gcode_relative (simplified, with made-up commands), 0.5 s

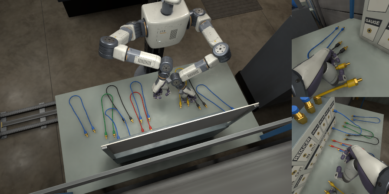R 557 -159 215, 44 38 -81, 4 -91 -41, 15, tips 17 26 107, 17 68 108, 7 44 74, -10 41 65, -21 39 59. L 559 44 -4, 44 -9 -89, -21 -98 0, 14, tips 18 -27 106, 17 -68 108, 7 -43 74, -10 -40 66, -21 -39 59. Base. Camera 988 -416 1350, -37 12 -92, 26 97 2

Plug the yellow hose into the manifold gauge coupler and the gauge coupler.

T1 G91 G1 X0.0 Y0.0 Z0.0 A0.0 B0.0 C0.0 S15.2
T2 G91 G1 X1.2 Y4.2 Z-1.5 A-0.2 B0.0 C0.0 S14.0
